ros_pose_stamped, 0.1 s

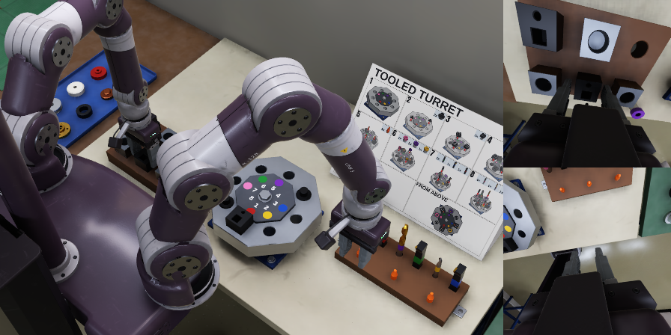R 333 -364 258, -1 0 -100, 1 -100 0, 31. L 355 259 72, -1 0 -100, 0 -100 0, 58. Base. Camera -291 -690 1362, 47 43 -77, 64 -77 -4
right_pose: {position: {x: 0.3326, y: -0.3641, z: 0.2584}, orientation: {x: -1.000, y: -0.003, z: 0.003, w: 0.001}}
right_gripper: {position: 0.0313}
left_pose: {position: {x: 0.3551, y: 0.2591, z: 0.0723}, orientation: {x: 1.000, y: 0.001, z: -0.004, w: 0.001}}
left_gripper: {position: 0.0579}
base: {forward: 0.0000, left: 0.0000, turn_left: 0.000}

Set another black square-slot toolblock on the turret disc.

right_pose: {position: {x: 0.3322, y: -0.3639, z: 0.2582}, orientation: {x: -1.000, y: -0.003, z: 0.004, w: 0.002}}
left_pose: {position: {x: 0.3547, y: 0.2586, z: 0.0656}, orientation: {x: 1.000, y: 0.001, z: -0.002, w: 0.001}}
base: {forward: -0.0001, left: -0.0001, turn_left: 0.000}
